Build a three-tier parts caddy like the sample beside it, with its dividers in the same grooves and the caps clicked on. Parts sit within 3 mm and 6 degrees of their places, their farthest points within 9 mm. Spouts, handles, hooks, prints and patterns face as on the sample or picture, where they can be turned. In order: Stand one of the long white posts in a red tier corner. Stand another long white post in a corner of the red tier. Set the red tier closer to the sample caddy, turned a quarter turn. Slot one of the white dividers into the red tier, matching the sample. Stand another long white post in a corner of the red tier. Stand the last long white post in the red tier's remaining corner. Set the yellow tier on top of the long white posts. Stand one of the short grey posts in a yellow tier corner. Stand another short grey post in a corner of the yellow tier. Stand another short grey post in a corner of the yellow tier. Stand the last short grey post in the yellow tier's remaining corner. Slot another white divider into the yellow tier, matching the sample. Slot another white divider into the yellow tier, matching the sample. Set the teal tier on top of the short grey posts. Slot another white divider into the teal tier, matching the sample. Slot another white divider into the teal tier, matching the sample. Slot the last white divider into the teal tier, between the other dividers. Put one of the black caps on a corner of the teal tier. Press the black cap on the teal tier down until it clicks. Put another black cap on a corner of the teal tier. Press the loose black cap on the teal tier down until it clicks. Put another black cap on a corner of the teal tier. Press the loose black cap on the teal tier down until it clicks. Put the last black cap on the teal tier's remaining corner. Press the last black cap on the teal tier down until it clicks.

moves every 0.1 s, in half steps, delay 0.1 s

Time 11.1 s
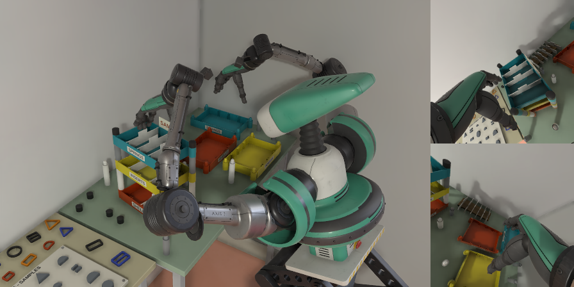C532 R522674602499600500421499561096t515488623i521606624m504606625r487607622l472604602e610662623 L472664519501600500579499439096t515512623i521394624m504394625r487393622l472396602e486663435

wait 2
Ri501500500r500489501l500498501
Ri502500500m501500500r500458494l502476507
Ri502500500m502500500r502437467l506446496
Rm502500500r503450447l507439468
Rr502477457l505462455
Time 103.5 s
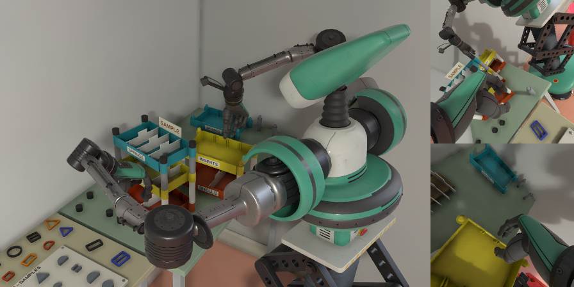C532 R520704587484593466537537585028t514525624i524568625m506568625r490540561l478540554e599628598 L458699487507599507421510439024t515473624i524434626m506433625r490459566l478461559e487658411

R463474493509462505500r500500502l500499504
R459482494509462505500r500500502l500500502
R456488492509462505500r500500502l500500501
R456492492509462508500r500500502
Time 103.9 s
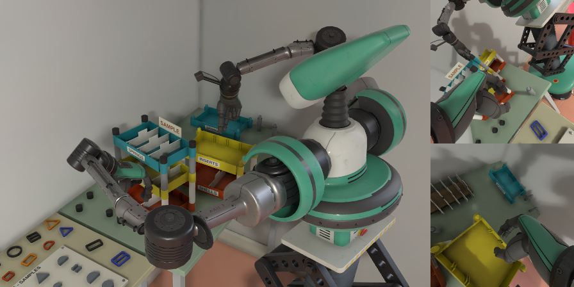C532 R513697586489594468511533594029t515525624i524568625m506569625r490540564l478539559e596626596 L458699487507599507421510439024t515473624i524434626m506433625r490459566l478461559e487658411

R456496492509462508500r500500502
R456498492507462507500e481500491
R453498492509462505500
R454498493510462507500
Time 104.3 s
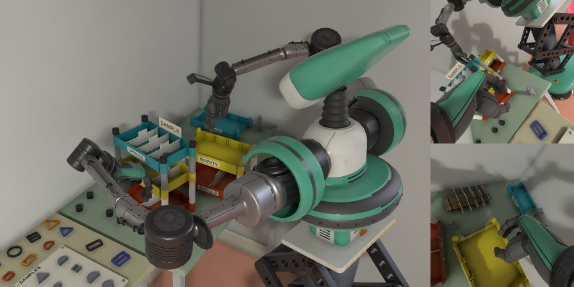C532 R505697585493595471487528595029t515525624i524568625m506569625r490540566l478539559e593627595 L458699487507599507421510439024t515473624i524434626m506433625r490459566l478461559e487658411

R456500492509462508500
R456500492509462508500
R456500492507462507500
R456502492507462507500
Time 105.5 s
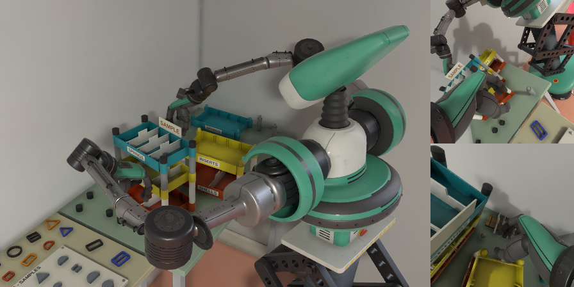C532 R477699581498599486419507558029t515525624i524568625m506569625r490540566l478539559e581635591 L458699487507599507421510439024t515473624i524434626m506433625r490459566l478461559e487658411

R467528494509462508500
R472534495507462507500
R477538495507462507500e489532500
R481540496507462507500
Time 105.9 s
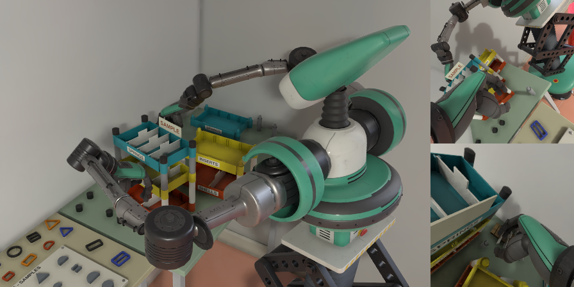C532 R470705580497600491406500534029t515525624i524568625m506569625r490540566l478539559e578643591 L458699487507599507421510439024t515473624i524434626m506433625r490459566l478461559e487658411

R487540496510462507500
R490544496510462507500
R494544497509462508500
R497544500507464507500
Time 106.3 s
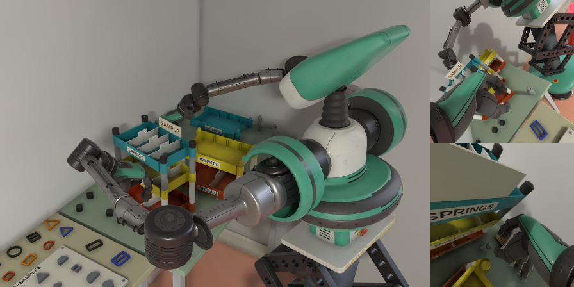C532 R467714579494600497400494505029t515525624i524568625m506569625r490540566l478539559e576653592 L458699487507599507421510439024t515473624i524434626m506433625r490459566l478461559e487658411

R499540499506472505500
R500536500503484503500
R501522499501492501500
hold
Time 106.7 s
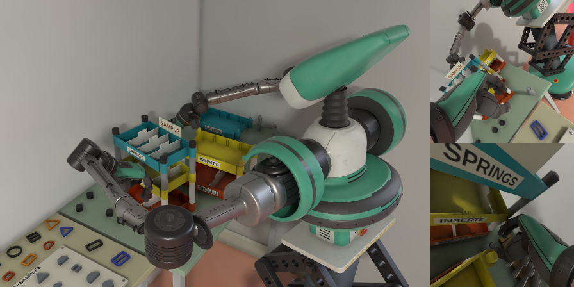C532 R466722579491600499401491488029t515525624i524568625m506569625r490540566l478539559e576659592 L458699487507599507421510439024t515473624i524434626m506433625r490459566l478461559e487658411

R500500500
hold
hold
R501514499t500503500i500498500m500497500
R501528499t500505500i500496500m500495500e497508497
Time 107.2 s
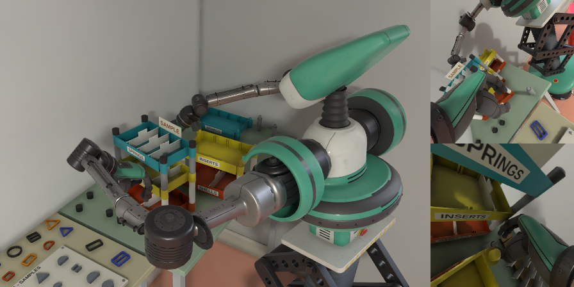C532 R466723579491600500401491487029t515525624i524568625m506569625r490540566l478539559e576660592 L458699487507599507421510439024t515473624i524434626m506433625r490459566l478461559e487658411

R503532500i500496500m500495500e496510496
R500520500t500504500i500496500m500495500
R500510500t500504500i500496500m500495500
Rt500504500i500496500m500495500
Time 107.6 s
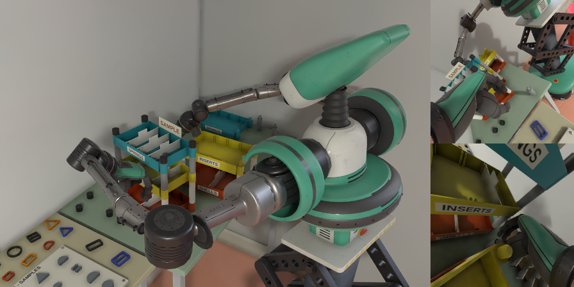C532 R467728579491600500401491487017t515531624i524563625m506562626r490540566l478539559e575662592 L458699487507599507421510439024t515473624i524434626m506433625r490459566l478461559e487657411

Rt500504500i500496500m500494500
Rt500504500i500496500m500494500
Rt500504500i500495500m500494500
R500496500t499500500i500495500m500500499
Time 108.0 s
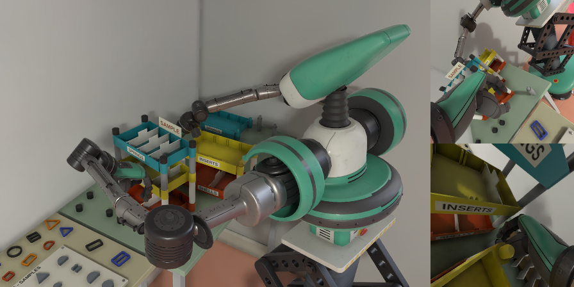C532 R466729579491600500401491487009t515534625i524559625m506557626r490540566l478539559e575662592 L458699487507599507421510439024t515473624i524434626m506433625r490459566l478461559e487658411

R501484501i500495500m500500499
R503464500i500495500
R506436497t500505499i500499499m500498499
R511414494t502510498i499499499m500496499r500500499l501500499e516450512
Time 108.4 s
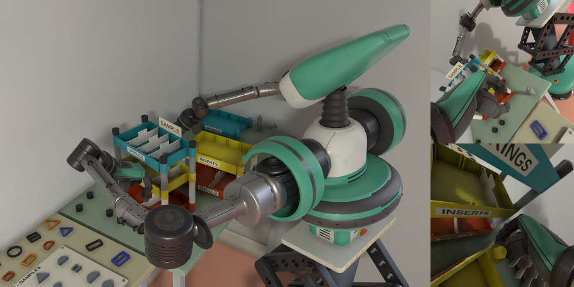C532 R467724579491600500401491487008t514533625i524554626m506557626r490540566l478539559e576660592 L458699487508599507421510439024t515473624i524434626m506433625r490459566l478461559e487658411

R521400492i499499499r500500497l501500497e526442516
R528396488i499497499m499496499e532440516
R536396485t501508497i499495498m499495498r500500497e535444516
R539398482t501509497i499494498r500500497l500500498e537444513
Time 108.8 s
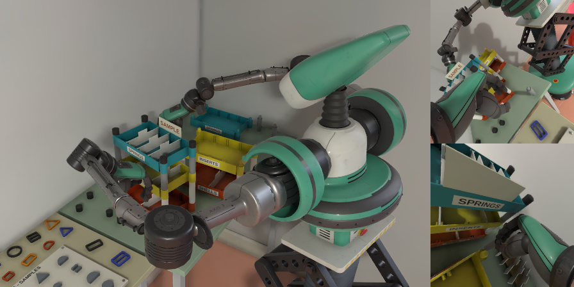C532 R471704577491600500401491487005t516536625i524556626m506556626r490540563l479539557e581650595 L458699487508599507421510439024t515473624i524434626m506433625r490459566l478461559e487658411

R542404481t501511496m500495497l500500498e539450511
R539412482r500500497l500500498e536458509
R533434485i498494498r500500497l500501498e529466507
R528460488t500511497l500501498
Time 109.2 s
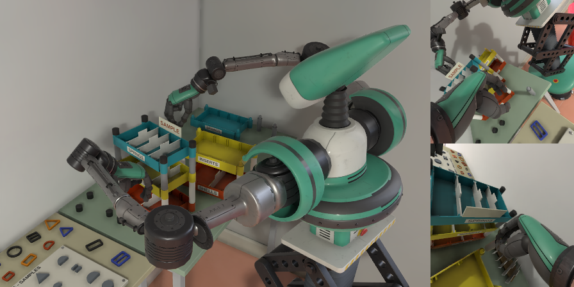C532 R480684573490600500401490487004t516536624i524555626m506555625r490540559l479540554e590638598 L458699487508599507421510439024t515473624i524434626m506433625r490459566l478461559e487658411

R518490492t500509498r500501498l500501498
R508510497t500507498i499495498m500497499l500501498
R501516499
Rt500508497r499501499
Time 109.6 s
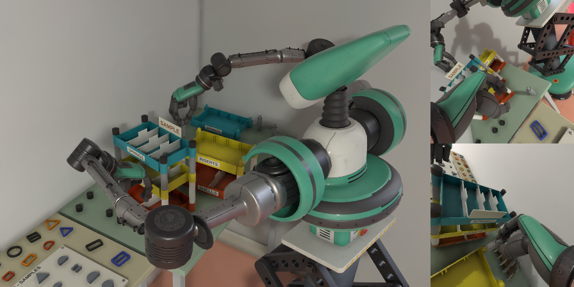C532 R482684572491600500401491487005t515535625i523555625m506555625r490541558l478541552e592637598 L458699487507599507421510439024t515473624i524434626m506433625r490459566l478461559e487658411

Ri499496498
hold
Rr500502499
R500504500
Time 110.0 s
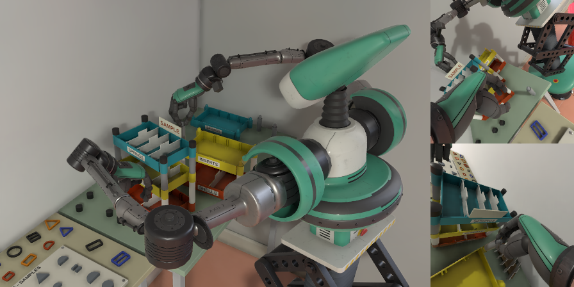C532 R482684572491600500401491487005t515536624i524555625m506555625r490541557l478541551e592637598 L458699487507599507421510439024t515473624i524434626m506433625r490459566l478461559e487658411

R501510499500500503500
R501518499
R501520501
R501522501
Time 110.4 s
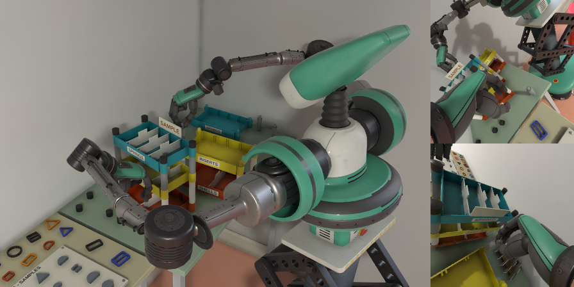C532 R482687572489599500401489487004t515536624i524555625m506555625r490543556l478541551e592638599 L458699487507599507421510439024t515473624i524434626m506433625r490459566l478461559e487658411

R501526501
R500524500
R501528501t500509498i499495499
R501532501t500510497m500496498
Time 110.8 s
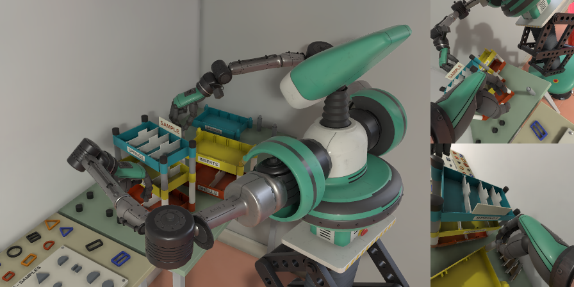C532 R482689571489599500402489487004t515536624i524555625m506555624r490543556l478541551e592639599 L458699487507599507421510439024t515473624i524434626m506433625r490459566l478461559e487658411

R500538503t500511497i499494498
R500540503
R500540503t501511497i499495498e497506500
R501548501
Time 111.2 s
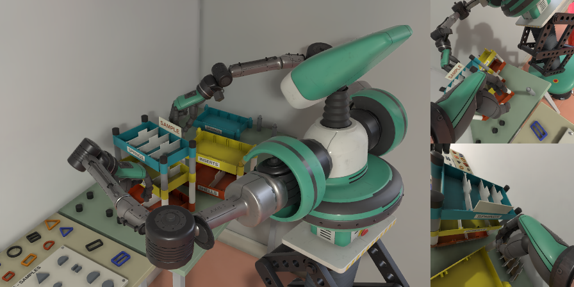C532 R482691572488599500402488487003t515537624i524555625m506555624r490543556l478541551e592640600 L459698486507599507421510439024t515473624i524434626m506433625r490459566l478461559e487658411

R499552501500500494500
R499554501
R500550503
R500536503
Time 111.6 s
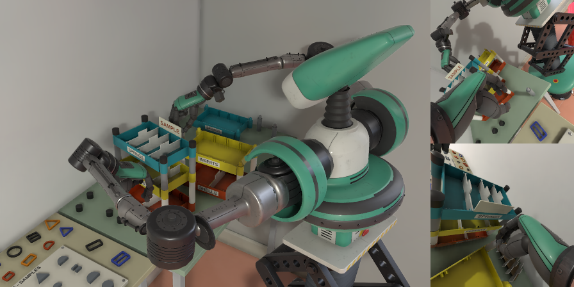C532 R482691571487599500402487487003t515537624i524555625m506556623r490543556l478541551e592640599 L459698486507599507421510439024t515473624i524434626m506433625r490459566l478461559e487658411

R500522503
R499508501
R499500501
R500498500
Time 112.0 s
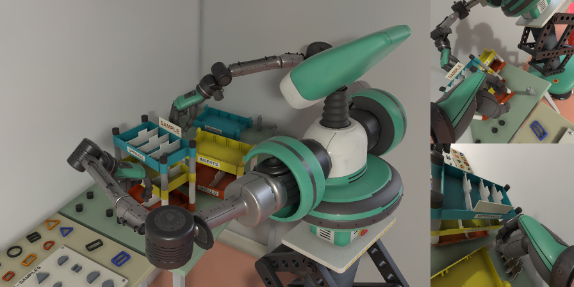C532 R482691572490599500401490487004t515537624i524555625m506555624r490543556l478541551e592640599 L458699487507599507421510439024t515473624i524434626m506433625r490459566l478461559e487658411

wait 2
R500498500t500505498i499497499m500497499
R500496500t500499500i500499500m500499500
R500494500i500501500m500501500
R500490500t500499500i500502500m500502500
